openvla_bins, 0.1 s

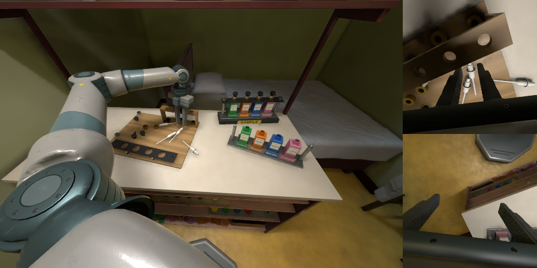R 450 157 261, 0 72 70, -83 -39 40, 128. L -115 -65 766, -7 80 60, 85 36 -38, 33. Base. Head 34 44. Camera 554, 0 -72 -70

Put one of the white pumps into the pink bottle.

128 128 128 128 128 128 255 128 134 133 128 127 128 65 128 128 128 128 128
